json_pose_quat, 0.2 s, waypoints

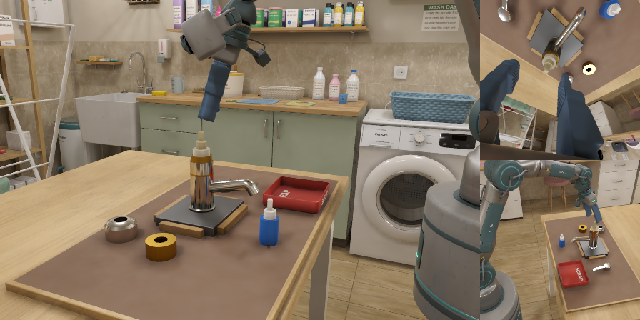R 521 387 240, 24 17 -96, -56 83 1, 66. Camera 49 972 354, 54 -80 -26, -83 -56 1
{"arm": {"position": [0.521, 0.387, 0.240], "rotation": [0.140, -0.287, 0.946, 0.047], "gripper": 0.066}}

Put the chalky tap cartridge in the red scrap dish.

{"arm": {"position": [0.530, 0.387, 0.209], "rotation": [0.139, -0.286, 0.947, 0.045]}}
